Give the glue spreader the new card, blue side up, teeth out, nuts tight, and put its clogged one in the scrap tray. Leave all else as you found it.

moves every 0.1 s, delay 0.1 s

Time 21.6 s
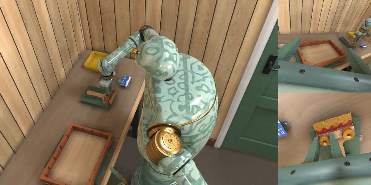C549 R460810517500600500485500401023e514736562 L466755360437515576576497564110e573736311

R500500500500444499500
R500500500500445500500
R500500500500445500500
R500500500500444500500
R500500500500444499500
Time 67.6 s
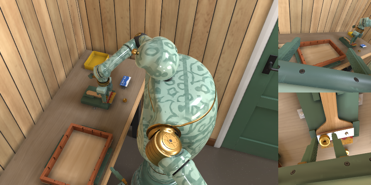C549 R456809505500600500546500589034e507744556 L466755360437515576576497564110e573736312

R500499500500556500500
R500499500500556500500
R500500500500555500500
R500500500500555500500
R500500500501556500500
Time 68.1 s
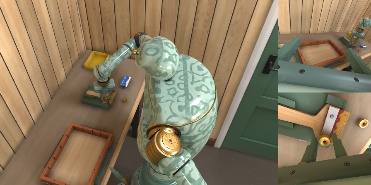C549 R456809505500600500600500505034e506744557 L466755360437515576576497564110e573736312

R500500500501556500500
R500500500500555500500
R501499500500556500500
R501499500500556500500
R500500500500556500500e502502499
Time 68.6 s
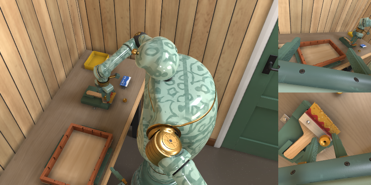C549 R456809505500600500545500410034e506743557 L466755360437515576576497564110e573736312

R500500500500555500500
R500500500501555500500
R500500500501556500500
R500499500500556500500
R500499500500556501500
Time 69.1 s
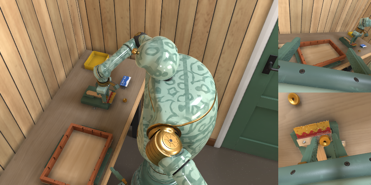C549 R456809505500600500454500411034e506743556 L466755360437515576576497564110e573736311

R500500500501556501500
R501500500500552500500
R501500500500533500500
hold
hold
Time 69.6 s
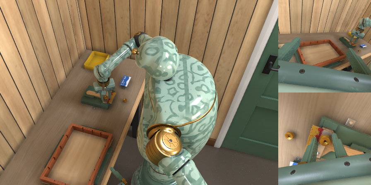C549 R456809505500600500404500472034e506743557 L466755360437515576576497564110e573736311

R500499499500500500466
hold
R500500500
hold
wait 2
R500500500500476500500
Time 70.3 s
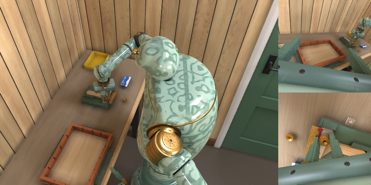C549 R456809505500600500404500473024e506743556 L466755360437515576576497564110e573736311

R500499500499453500500
R500499500499445500500
R500500500500445500500
R500500500500444499500
R500500500500444499500
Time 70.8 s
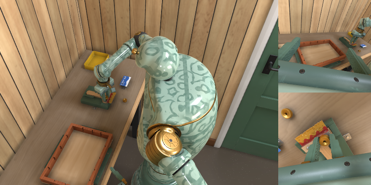C549 R456809505500600500459500409024e506743557 L466755360437515576576497564110e573736311

R500500500499445500500
R501499500499444500500
R501500500500444499500
R500500500500445499500
R500500500500445500500e501504499
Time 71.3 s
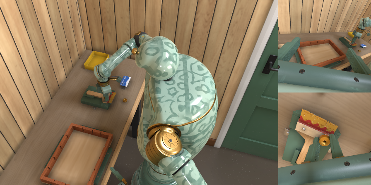C549 R456809505500600500566500425024e506743557 L466755360437515576576497564110e573736311

R500500500499444500500
R500500500500444499500
R500500500500444499500
R500500500499445499500
R501500500499444499500
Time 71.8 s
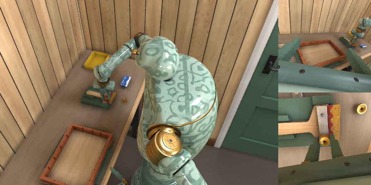C549 R456809505500600500600500509024e506744556 L466755360437515576576497564110e573736311

R501500501500444500500
R500500500500444500500
R500499500500445499500
R500500500500445499500
R500500500499444500500
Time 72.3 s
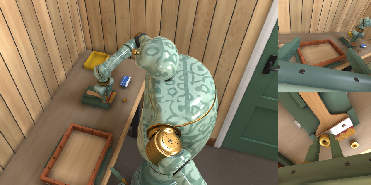C549 R456809505500600500543500590024e506744556 L466755360437515576576497564110e573736312

R500500500499444500500
R500499500500445500500
R500499500500445500500
R500500500500444500500
R501500500500448500510
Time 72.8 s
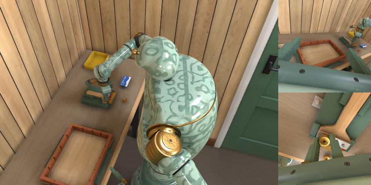C549 R456809505500600500435500576024e507744556 L466755360437515576576497564110e573736312

R501500500500467499500
hold
hold
R500499500500500500500
hold
hold
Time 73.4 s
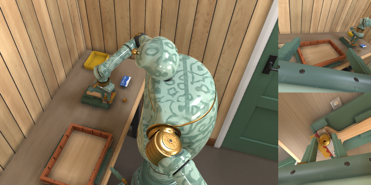C549 R456809505500600500416500554034e507744556 L466755360437515576576497564110e573736311

hold
R500500501500523500500e503503499
R500500500500547501500
R500500500500555501500
R500500500500555500500
R500500500500556500500
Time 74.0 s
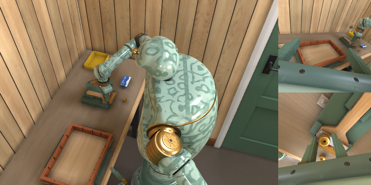C549 R456809505500600500466500594034e507745556 L466755360437515576576497564110e573736311

R500500500501556500500
R501499500501556500500
R501499500500555500500
R500500500500556500500
R500500500500556500500
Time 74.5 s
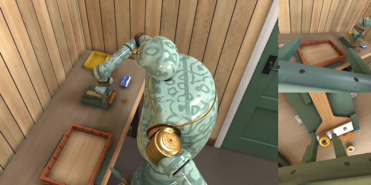C549 R456809505500600500572500570034e507744556 L466755360437515576576497564110e573736311

R500500500500555500500
R500499500501555500500
R500499500501556500500
R500500500500556500500
R500500500500556500500
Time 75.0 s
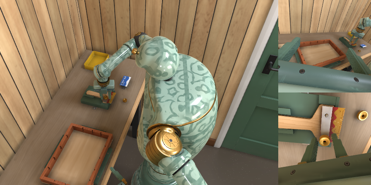C549 R456809505500600500599500483034e507743556 L466755360437515576576497564110e573736311

R500500500500555500500
R500500500501556500500
R500500500501555500500
R500499500500555500500
R501499500500555500500
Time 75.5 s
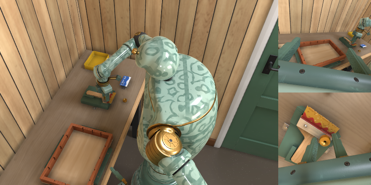C549 R456809505500600500535500406034e506743557 L466755360437515576576497564110e573736311

R501500500500556500500
R500500500500556501500e501503499
R500500500501556501500
R500500499500556500500
R500499500500556500500
